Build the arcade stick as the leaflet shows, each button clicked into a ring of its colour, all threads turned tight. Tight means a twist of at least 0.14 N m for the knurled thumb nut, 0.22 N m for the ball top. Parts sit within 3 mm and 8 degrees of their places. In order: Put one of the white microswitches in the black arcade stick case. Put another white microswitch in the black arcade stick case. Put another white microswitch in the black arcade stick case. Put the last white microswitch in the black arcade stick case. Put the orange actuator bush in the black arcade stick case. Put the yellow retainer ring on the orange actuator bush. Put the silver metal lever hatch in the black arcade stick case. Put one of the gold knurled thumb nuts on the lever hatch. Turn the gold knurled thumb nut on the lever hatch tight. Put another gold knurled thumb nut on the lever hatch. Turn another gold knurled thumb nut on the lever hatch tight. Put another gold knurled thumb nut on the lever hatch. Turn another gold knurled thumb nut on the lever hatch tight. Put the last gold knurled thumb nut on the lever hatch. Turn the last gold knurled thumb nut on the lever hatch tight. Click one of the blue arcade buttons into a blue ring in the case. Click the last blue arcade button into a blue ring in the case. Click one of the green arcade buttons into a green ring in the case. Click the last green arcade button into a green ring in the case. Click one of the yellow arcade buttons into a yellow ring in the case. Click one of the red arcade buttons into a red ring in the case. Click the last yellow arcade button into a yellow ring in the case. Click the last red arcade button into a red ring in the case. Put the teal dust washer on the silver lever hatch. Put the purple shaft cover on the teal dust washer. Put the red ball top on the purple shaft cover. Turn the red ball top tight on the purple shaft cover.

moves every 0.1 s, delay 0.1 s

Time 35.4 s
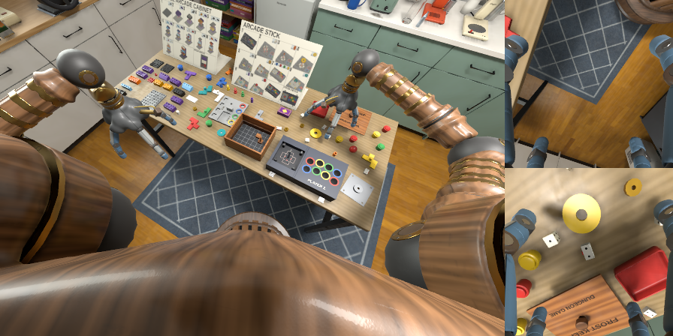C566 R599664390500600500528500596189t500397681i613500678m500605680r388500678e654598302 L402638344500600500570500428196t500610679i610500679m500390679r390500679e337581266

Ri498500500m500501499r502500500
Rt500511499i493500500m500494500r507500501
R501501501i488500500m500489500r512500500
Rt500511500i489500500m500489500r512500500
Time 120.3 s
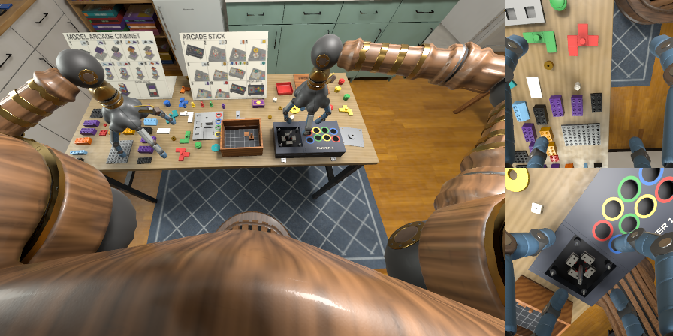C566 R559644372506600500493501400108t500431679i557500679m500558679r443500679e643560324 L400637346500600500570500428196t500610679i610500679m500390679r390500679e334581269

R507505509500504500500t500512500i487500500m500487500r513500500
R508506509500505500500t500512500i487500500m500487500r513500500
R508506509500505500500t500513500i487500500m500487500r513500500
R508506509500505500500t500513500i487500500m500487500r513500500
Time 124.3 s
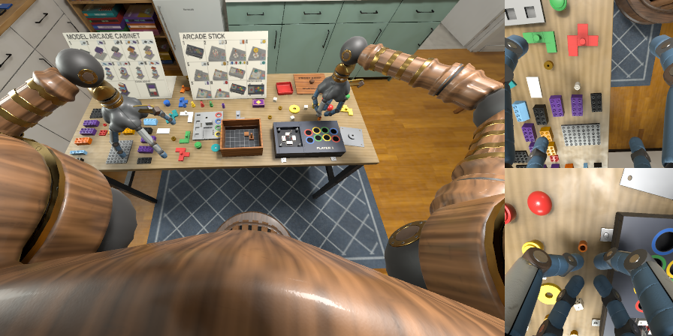C566 R590660401500600500435500424027t500477678i523500679m500523679r477500678e646572319 L400637346500600500570500428196t500610679i610500679m500390679r390500679e334581269

R503503505500502500500
R503503505500502500500
R502503504500502500500
R502503504
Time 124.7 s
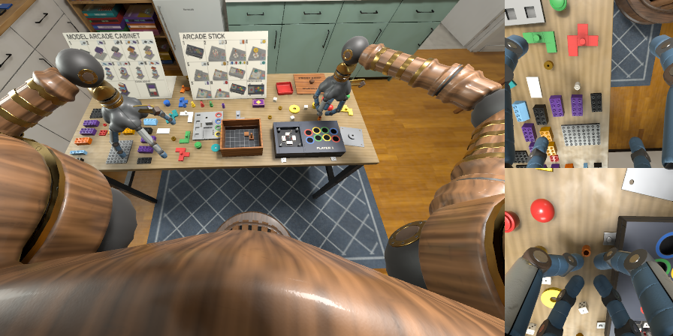C566 R591661403500600500433500426027t500477678i523500679m500523679r477500678e646573319 L400637346500600500570500428196t500610679i610500679m500390679r390500679e334581269

R502503504500501500500
R501503503500502500500
R501503502
R500502502
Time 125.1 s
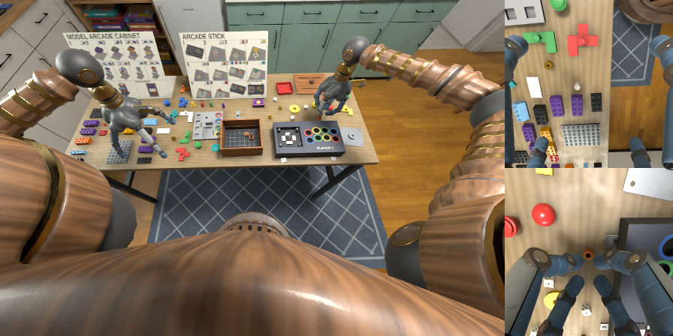C566 R592661404500600500431500428027t500477678i523500679m500523679r477500678e646573319 L400637346500600500570500428196t500610679i610500679m500390679r390500679e334581269

hold
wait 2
R500510502e503498497
R500519502e503503496
R500522502e503507495
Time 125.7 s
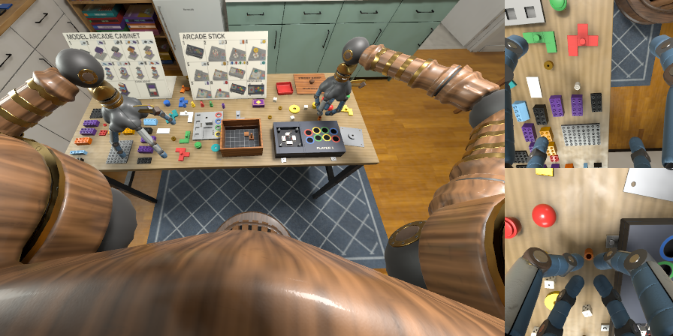C566 R593664404500600500431500428027t500477678i523500679m500523679r477500678e645575320 L400637346500600500570500428196t500610679i610500679m500390679r390500679e334581269

R500521501e503507495
R500518501e503504496
R499516501
R499510502
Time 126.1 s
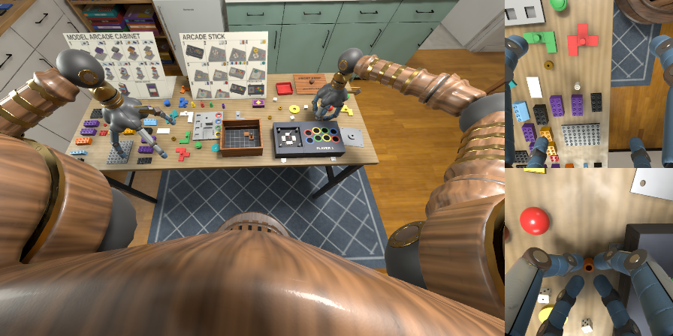C566 R593672404500600500431500428027t500477678i523500679m500523679r477500678e645579320 L400637346500600500570500428196t500610679i610500679m500390679r390500679e334581269

hold
hold
Rt500502500i497500500m500497500r502500500
Rt500507500i495500500m500495500r508500500
Rt500509500m500495500r509500500
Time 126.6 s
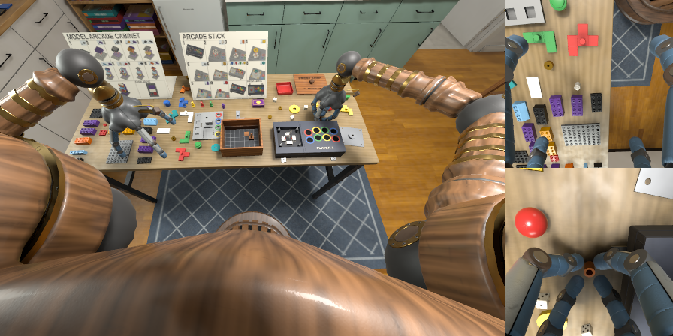C566 R593673404500600500431500428026t500477678i523500679m500523679r477500678e644579320 L400637346500600500570500428196t500610679i610500679m500390679r390500679e334581269

Rt500504500i495500500m500495500r505500500
Rt500504500i495500500m500495500r504500500
Rt500501499i497500498m500496498r503500498
Rt500504498i494500496m500494496r506500496
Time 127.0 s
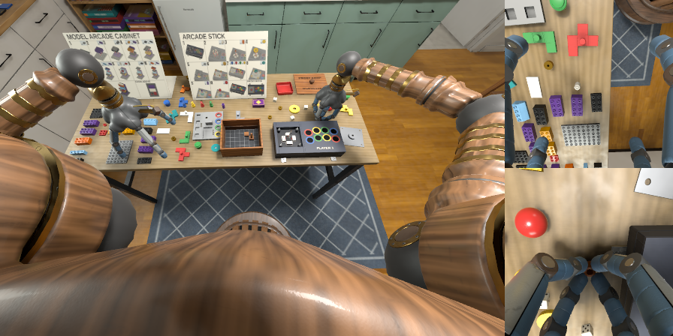C566 R593673404500600500431500428013t500484679i517500679m500517680r484500679e644579320 L400637346500600500570500428196t500610679i610500679m500390679r390500679e334581269

hold
Rt500502499i497500498m500497498r504500498
Ri498500499r503500499
hold
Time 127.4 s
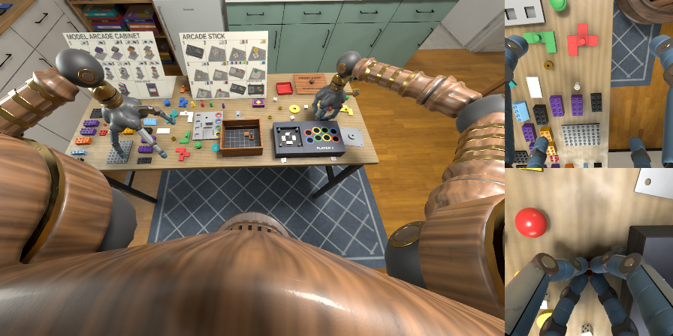C566 R593673404500600500431500428012t500485678i516500678m500516678r485500678e644579320 L400637346500600500570500428196t500610679i610500679m500390679r390500679e334581269

R499500501
R499491501
R498481500
R493475496
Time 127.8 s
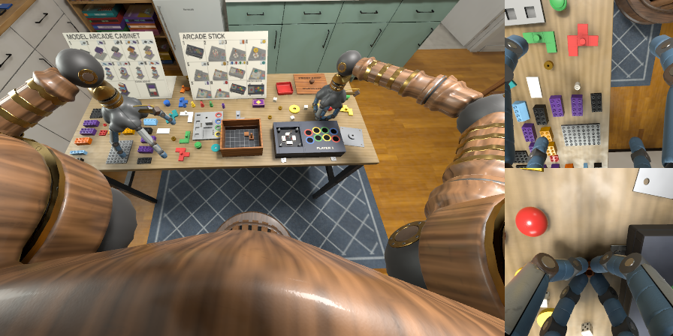C566 R592670404500600500431500428012t500485678i516500678m500516678r485500678e645577320 L400637346500600500570500428196t500610679i610500679m500390679r390500679e334581268

R487474491e510480492
R479478485e508481494
R472483480e507486494
R463485474e505489496
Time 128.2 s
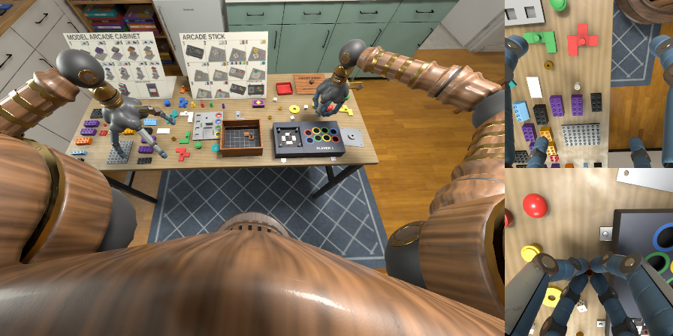C566 R586660398500600501431501428012t500485678i516500678m500516678r485500678e647572319 L400638346500600500570500428196t500610679i610500679m500390679r390500679e334581269

R458483469t500503498i497500498r504501498e503488498
R454482465i496500498m501496498e500488501
R453482465e498486504
R455484466r505500498e495487507
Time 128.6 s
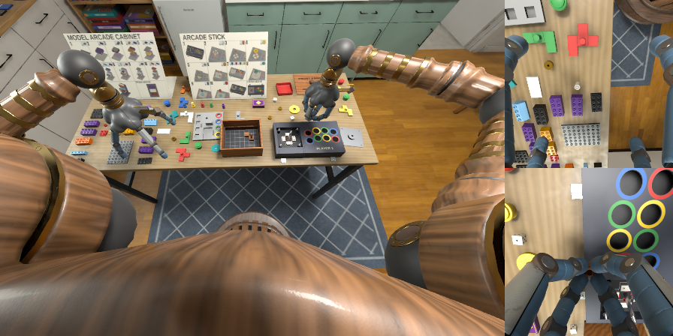C566 R568652384500600501431501428012t500485678i516500678m500516678r485500678e646568321 L400638346500600500570500428196t500610679i610500679m500390679r390500679e334582269

R458485468
R463486473
R471491479
R481501487
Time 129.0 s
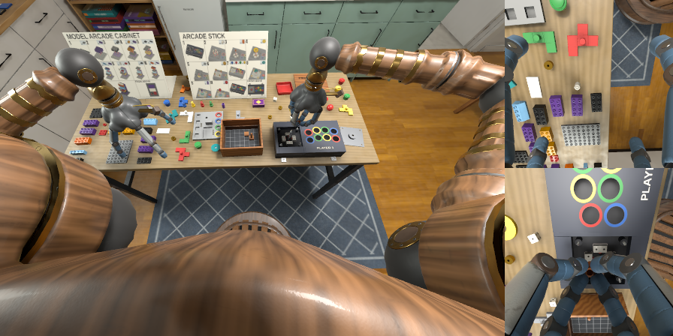C566 R551644370501600501431501428012t500485678i516500678m500516678r486500678e642564325 L400637346500600500570500428196t500610679i610500679m500390679r390500679e334581269

R489510494i497500499m500497499r503500498
R495510499t500502499i498500499m500498499
hold
hold
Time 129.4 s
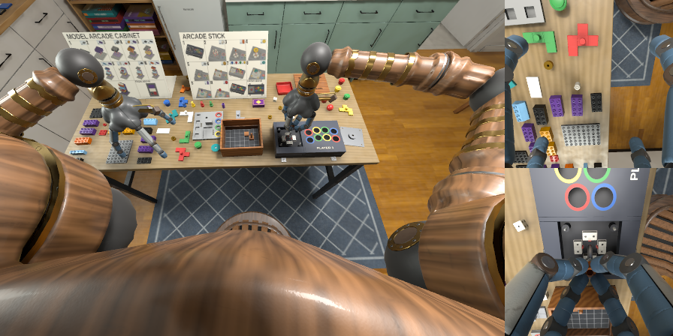C566 R547646367500600500431500428012t500485678i517500678m500517678r485500678e640566326 L400637346500600500570500428196t500610679i610500679m500390679r390500679e334581269

hold
R499506501
R498511501
R498515501e503501498
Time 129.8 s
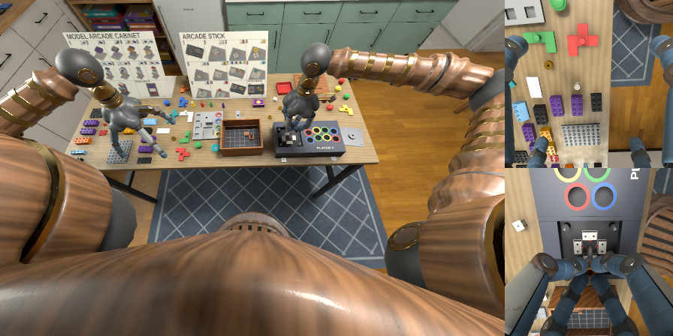C566 R547647367500600500431500428012t500485678i517500678m500517678r485500678e640566326 L400637346500600500570500428196t500610679i610500679m500390679r390500679e334581269

R499518501
R500522501
R500526501
R499525501
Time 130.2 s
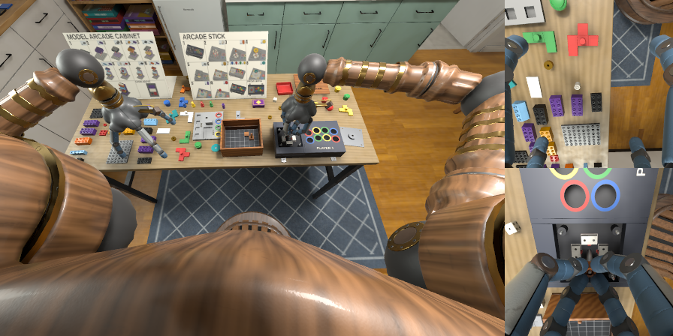C566 R547656367500600500431500428012t500485678i517500678m500517678r485500678e640572326 L400637346500600500570500428196t500610679i610500679m500390679r390500679e334581269

R499523501
R499519501
R499515501
R500508501
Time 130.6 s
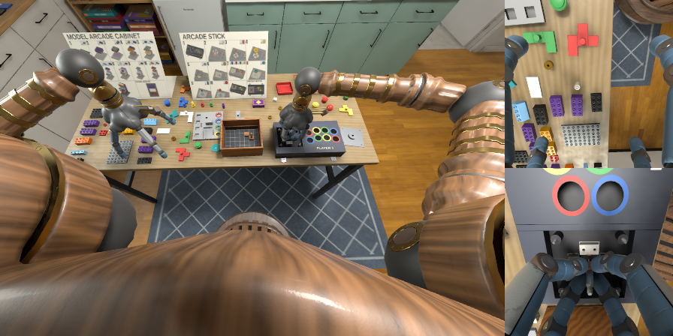C566 R547664367500600500431500428012t500485678i517500678m500517678r485500678e639576326 L400637346500600500570500428196t500610679i610500679m500390679r390500679e334581269

Ri498500499m500498499r502500499
Rt500501500i499500500m500499500r501500500
R499502501t500499500i501500500m500501500r499500500
Rt500498500i502500500r499500500
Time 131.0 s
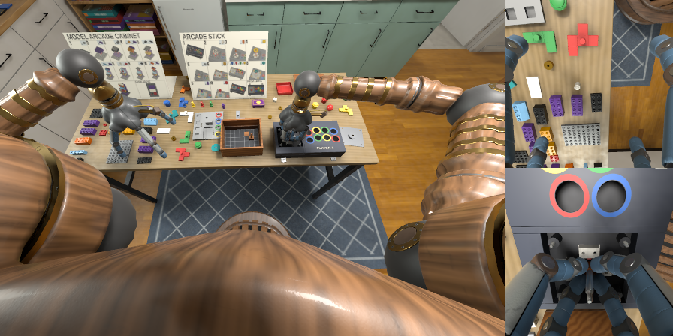C566 R547666367500600500431500428013t500485678i517500678m500517679r485500678e639577326 L400637346500600500570500428196t500610679i610500679m500390679r390500679e334581269

Rt500498500i502500500m500502500r498500500
Rt500498500i502500500
Ri501500500m500502500
Rt500498500m500503500
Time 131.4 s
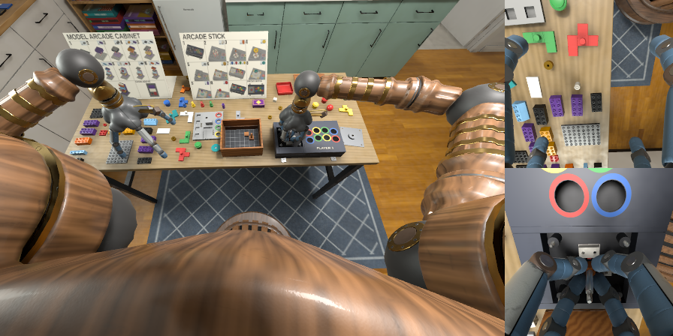C566 R547666367500600500431500428015t500484678i519500678m500518678r483500678e639577326 L400637346500600500570500428196t500610679i610500679m500390679r390500679e334581269

hold
hold
Rt500498501m500502501
R499500502e503493499
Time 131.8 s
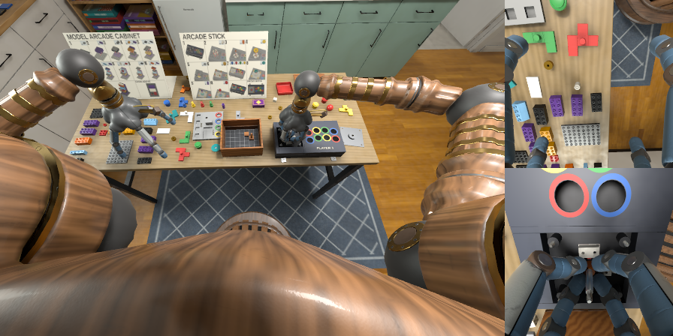C566 R547666367500600500431500428017t500483677i519500678m501520678r483500678e639577326 L400637346500600500570500428196t500610679i610500679m500390679r390500679e334581269

R499489502e504487499
R500476501r499500500e504482499
R500462502500500500500m500499500r498500500e506475498
R501457506t500496500i503500500m500502500r495500500e504471499
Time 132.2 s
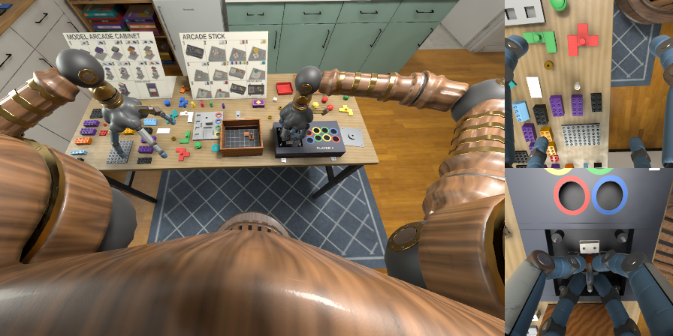C566 R547660367500600500431500428020t500481678i519500678m501521679r483500678e639573326 L400637346500600500570500428196t500610679i610500679m500390679r390500679e334581269

R506470526t500491500i509500500m499508500r489500500e500478502
R511491547t500487501i513500501m499512501r486500501e494491506
R514511559i511500501m500510501e491503508
R516523563e486510511
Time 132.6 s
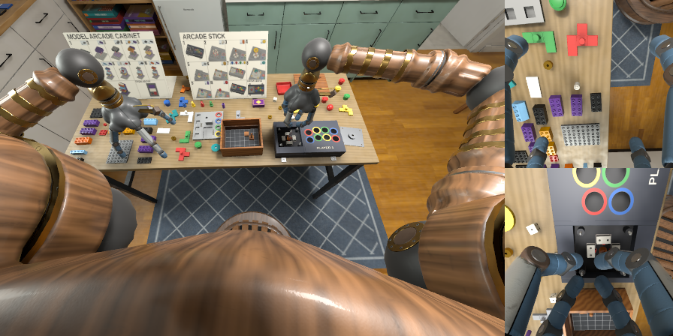C566 R550647381500600500431500427038t500471679i528500678m500529679r472500679e637567330 L400637346500600500570500428196t500610679i610500679m500390679r390500679e334581269

R516528563e484511512
R516527562e482509513
R515524556e482510512
R513521548e483507511
